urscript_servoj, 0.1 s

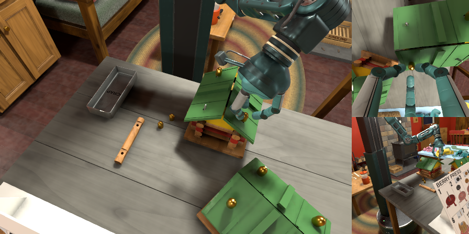R joints -17 25 87 -40 -101 -111, 528 60 172, 1 0 -100, -44 90 -1, 24, tips 0 -20 153, 18 10 153, -18 10 152. Torso joints 790. Base. Camera 818 -150 590, -56 8 -82, 10 99 2
servoj([-0.2883, 0.4385, 1.5268, -0.7047, -1.7562, -1.9453])
rq_move(213)
set_thumb([0.000, -0.020, 0.153])
set_index([0.018, 0.010, 0.153])
set_middle([-0.018, 0.010, 0.152])
set_torso([0.790])
set_base([0.000, 0.000, 0.0000])

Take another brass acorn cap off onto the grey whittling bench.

servoj([-0.2932, 0.4230, 1.4767, -0.6950, -1.7034, -1.9259])
rq_move(214)
set_thumb([0.000, -0.021, 0.153])
set_index([0.018, 0.011, 0.153])
set_middle([-0.018, 0.011, 0.152])
set_base([0.000, 0.000, -0.0001])
